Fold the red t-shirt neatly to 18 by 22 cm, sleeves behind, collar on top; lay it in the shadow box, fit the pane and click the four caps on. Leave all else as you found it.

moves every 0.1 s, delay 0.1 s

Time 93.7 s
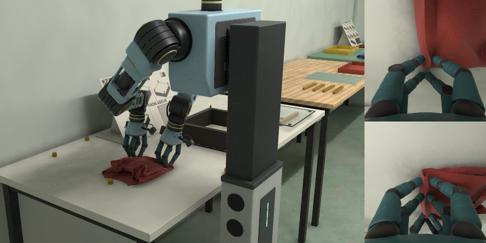C517 R485655629474597505444490418006t518490631i519513630m481509633r481492633e528574690 L455657650491599493443489418011t519520631i519493633m481493633r481505633e451582580

R500502499t500528481i500460469m500455461r500544460 L499503498t500487496i500522488m500522488r500478487
Lt500476489i500536473m500536473r500463472
L499502498t500470484i500541462m500544461r500456459
Rt501527482 Li500538464
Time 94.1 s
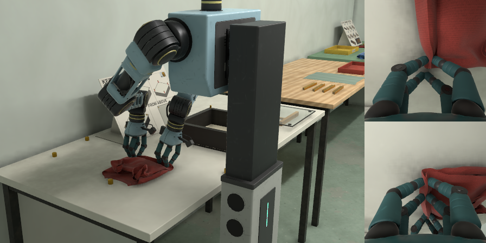C517 R485655629474596506444490418002t518493629i519510629m481508632r481493632e528574690 L454657650491599493443489419001t519517629i519500630m481494632r481504632e451582580

L499502499t500472485
hold
R499499499 L499499499
R499494498 L498495498
R498489497 L497490497501500500500
R498485496501500499500 L497486495
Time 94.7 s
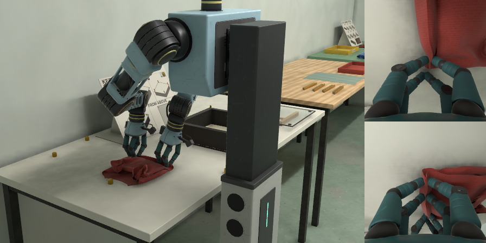C517 R485654629474596505444490418002t518492629i519510629m481508632r481493632e528573690 L454656650491599493443489419001t519517629i519500630m481495632r481504632e450582579

R498482495 L497482495502500499500
R498480494 L498480495
R497479495 L497478494
R496478495501500499500 L497477494501499499500
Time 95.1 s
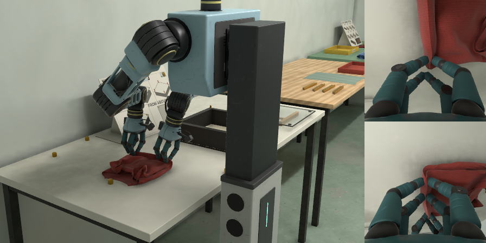C517 R484649628475597506444491418002t518492629i519510629m481508632r481493632e526572691 L453651649492600495443491418001t519517629i519500630m481495632r481504632e447582576

R496476495502499499500 L495476494
R495474495502498499500 L494474493501498499500
R495472495502497499500 L493472492501497499500
R495471496502497499500 L492471492501496499500
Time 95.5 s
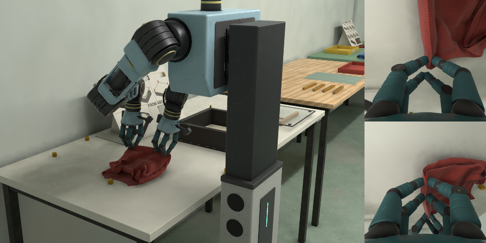C517 R482641627476597507444492417002t518492629i519510629m481508632r481493632e524570691 L452643647493600496444493417001t519517629i519499630m481495632r481504632e443581573

R495471497502496499500 L492471492501496499500
R495471498502496499500e489485503 L491471493501496499500
R495476498501496500500 L493476494
Rt500527482 L496485496500497500500
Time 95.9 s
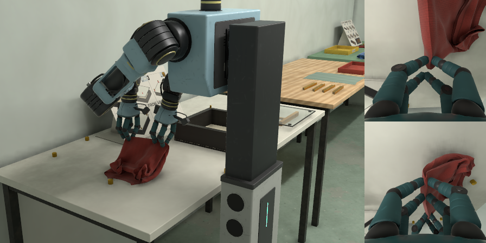C517 R481632626476597508448494415002t519492630i519510629m481508632r481493632e521566691 L449634645494600497448495415001t519517629i519499630m481495632r481504632e439579570

R499493499
L500497499500499500500
hold
hold
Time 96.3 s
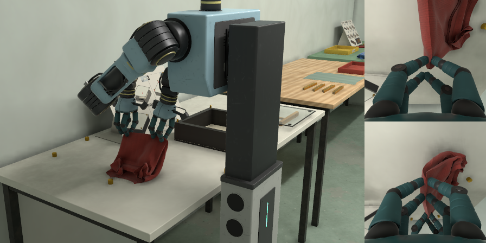C517 R480630626476597508449494414002t518492630i519510629m481508632r481493632e520565692 L448631644494600497449495414001t518517629i519499630m481495632r481504632e439579570

hold
hold
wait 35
R499490500501498499500 L498490497500498500500
R497482500501496499500 L495481496500496500500
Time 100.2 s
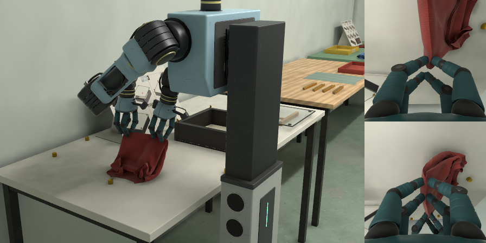C517 R480629626476597508450495414002t518492630i519510629m481508632r481493632e520564692 L448631644494600497449495414001t519517629i519499630m481495632r481504632e439579570

R495475502502493499500 L492474494501493500500
R494474503502490499500 L489473493501491500500
R494473505502489499500 L488473492501489499500
R494474507501487499500 L487474492501488499500
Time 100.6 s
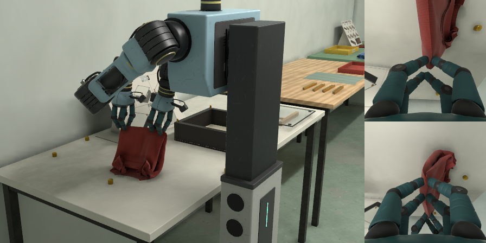C517 R478621627477597507458497409002t519492629i519510629m481508632r481493632e519560693 L445623642495600498457496410001t518517629i519499630m481495632r481504632e436577568

R493474508501486499500 L486474492501486499500e487488494
R493475509501485499500 L487475492501485500500e484484494
R493475510501485500500 L486475492501485500500e482480494
R492475511501484500500 L488475492501485500500e483479494
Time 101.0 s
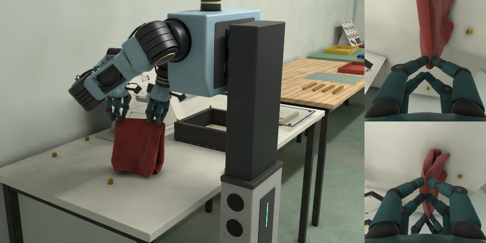C517 R476613630477597504472498404002t519492629i519510629m481508632r481493632e520554696 L440615640496600499471498404001t518517629i519499630m481495632r481504632e432573566

R492476513501484500500 L488476492500484500500e484478495
R492476514501483500500 L489476492500483500500e485477495
R492477516501482500500 L489477492500482500500e486477495
R492477517501481500500 L490477493501481500500e487477494
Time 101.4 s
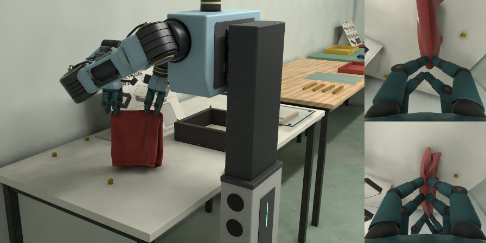C517 R473606634476597501490499400001t519493629i519510629m481508632r481493632e524548700 L436607638496600499489498401001t518517629i519499630m481495632r481504632e427566564

R491478518501480500500 L491478493501480500500e488478494
R491478520501480500500 L492477493501479500500e489478495
R490478520501479500500 L493478493500478500500e489476495
R490478521501478500500 L494478493500478500500e490476496
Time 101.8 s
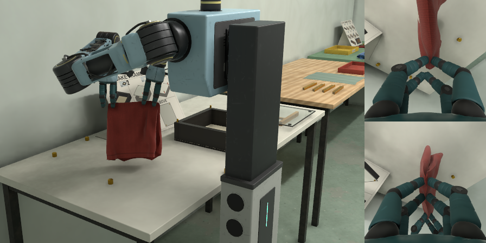C517 R470599640477597496512499401001t519493629i519510629m481508632r481493632e530542703 L434600636496600499511499401001t518517629i519500630m481495632r481504632e423559562

R490479521501478501500 L496479493500478500500e491476496
R490479520501479501500 L497479494501479500500e492476496
R490479519501480501500 L499479494500480500500e493476496
R491480518501480500500 L500480494500480500500e494477497
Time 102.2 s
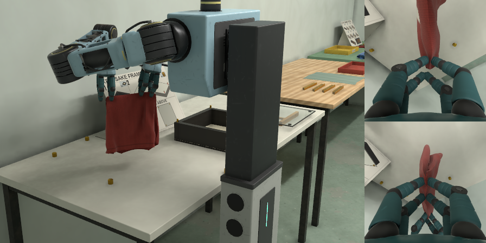C517 R467592647477597492535500406001t519493629i519510629m481508632r481493632e534539704 L432594634496600499534500406001t518517629i519500630m481495632r481504632e420552561

R491480518500481500500 L502480495500481499500e496481499
R492481517500482500500 L503481496500482499500e497482500
R493481516500482500500 L504481496500483500500e497480499
R493481515500483500500 L505481497500483500500e498482501
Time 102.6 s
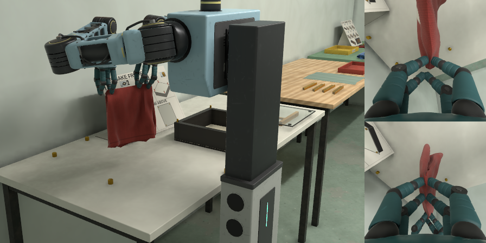C517 R464586653480597487553500415001t519493629i519510629m481508632r481493632e536537705 L433588633497600498552500415001t518516629i519500630m481495632r481504632e419545560

R494481515500483500500 L506481498500483500500e499485502
R494482515500484500500 L507482499500484500500e500485504
R495483515500484500500 L508482499500484500500e500481504
R495483514500485500500 L509482500500485500500
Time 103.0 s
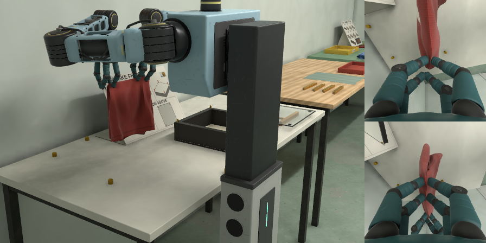C517 R462582657482597484566500425001t519493629i519510629m481508632r481493632e537536705 L434583633497600498565500424001t518516629i519500630m481495632r481504632e419541561

R495483514501485500500 L509483500500485500500
R496483513501486501500m500456461e496497499 L509484500500486500500e502486505
R497488509501490501500e498495499 L507488500500490500500e501488504
R499493504 L505493500
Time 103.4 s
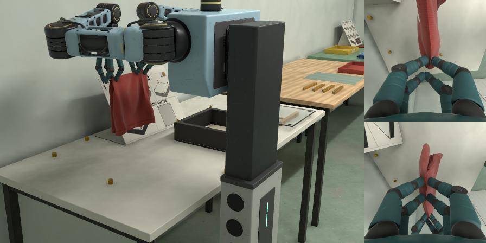C517 R460576662485597481578500437001t519493629i519510629m481508632r481493632e537534705 L437577633497600497577500436001t518516629i519500630m481495632r481504632e419535562

R501497501500498500500
L501499499500499499500
hold
hold
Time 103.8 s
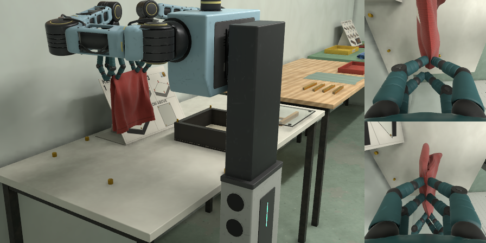C517 R460575663485597481579500438001t519493629i519510629m481508632r481493632e537533705 L438577634498600497579500438001t518516629i519500630m481495632r481504632e419534562

hold
hold
hold
hold
